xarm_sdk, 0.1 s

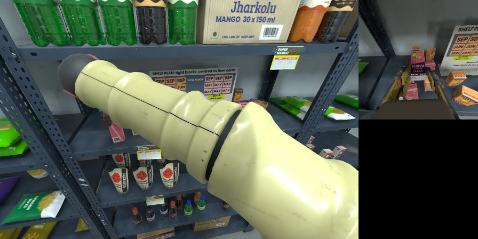R 592 313 167, 83 3 -55, 4 -100 -1, 45. Base. Head -10 32. Camera 62 178 400, 83 -15 -53, -17 -98 0
arm.set_servo_cartesian([592.4, 312.8, 166.9, -179.4, -56.3, 1.6])
arm.set_gripper_position(291)
base.move(0.0, 0.0, 0.0)
head.move(-10.0, 32.0)

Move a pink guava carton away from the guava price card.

arm.set_servo_cartesian([594.0, 366.6, 157.7, -179.3, -55.7, 6.0])
arm.set_gripper_position(230)
base.move(-0.2, 0.0, 0.0)
head.move(-10.1, 32.2)
